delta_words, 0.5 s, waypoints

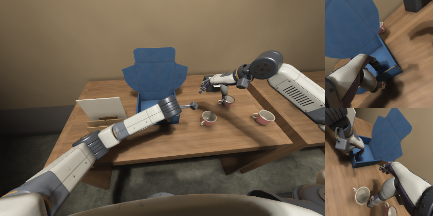R 233 386 399, 0 100 0, -71 0 70, 96, tips 15 -12 123, 21 106 124, 4 106 125, -13 107 122, -28 104 102. L 31 518 386, 0 100 0, 10 0 -99, 40, tips 15 -19 125, 24 -74 126, 7 -75 125, -10 -40 64, -21 -38 57. Base. Camera 1378, 0 76 65, 100 0 0

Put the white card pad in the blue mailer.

R right 0 tipaway 0t500500500r500500500 L left 65 up 66 away 9 tipaway 1 cw 3 open 1t500500500i500500500m499500500r500500502l500499503 B500500500
